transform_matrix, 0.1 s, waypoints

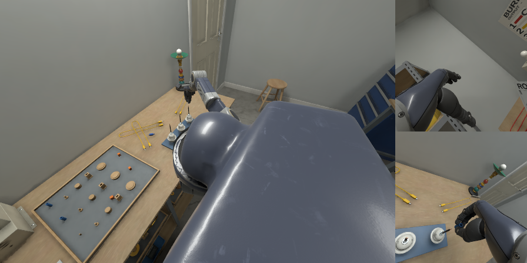R 379 -790 203, 3 -3 -100, 71 -71 4, 2, tips 15 38 124, 24 55 125, 6 54 125, -10 43 58, -22 41 52. L 398 457 393, 34 71 -62, -45 -46 -77, 96, tips 15 12 123, 21 -106 124, 4 -106 125, -13 -107 122, -28 -104 102. Base. Head -70 46. Camera 59 -77 722, 24 -65 -72, -94 -34 0
right matrix: 0.708 0.705 0.027 0.379 0.706 -0.708 -0.029 -0.790 -0.001 0.039 -0.999 0.203; gripper: 0.002; thumb: 0.015 0.038 0.124; index: 0.024 0.055 0.125; middle: 0.006 0.054 0.125; ring: -0.010 0.043 0.058; little: -0.022 0.041 0.052
left matrix: 0.825 -0.454 0.336 0.398 -0.539 -0.455 0.709 0.457 -0.169 -0.766 -0.620 0.393; gripper: 0.096; thumb: 0.015 0.012 0.123; index: 0.021 -0.106 0.124; middle: 0.004 -0.106 0.125; ring: -0.013 -0.107 0.122; little: -0.028 -0.104 0.102
base: 0.000 0.000 0.000
head: -1.223 0.805

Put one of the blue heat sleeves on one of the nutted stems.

right matrix: 0.704 0.710 0.029 0.380 0.710 -0.703 -0.037 -0.783 -0.006 0.046 -0.999 0.196; gripper: 0.000; thumb: 0.015 0.042 0.123; index: 0.023 0.052 0.124; middle: 0.006 0.052 0.124; ring: -0.011 0.043 0.058; little: -0.021 0.041 0.052
left matrix: 0.825 -0.454 0.336 0.398 -0.539 -0.457 0.707 0.457 -0.168 -0.765 -0.622 0.393
head: -1.213 0.807
